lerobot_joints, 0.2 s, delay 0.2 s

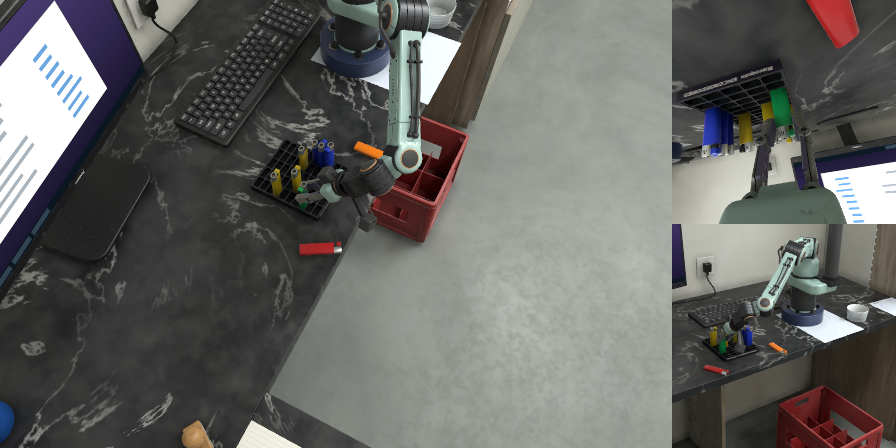R joints -41 73 -16 60 50 66 82, 431 103 73, -2 -67 -74, 100 -5 2, 22. Camera 905 399 991, -42 -21 -88, -45 89 0
{"j1.pos": -40.9, "j2.pos": 72.7, "j3.pos": -16.4, "j4.pos": 59.6, "j5.pos": 50.3, "j6.pos": 65.8, "j7.pos": 82.1, "grip.pos": 24}

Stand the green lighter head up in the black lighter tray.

{"j1.pos": -40.9, "j2.pos": 72.7, "j3.pos": -16.4, "j4.pos": 59.5, "j5.pos": 50.3, "j6.pos": 65.9, "j7.pos": 82.0, "grip.pos": 45}
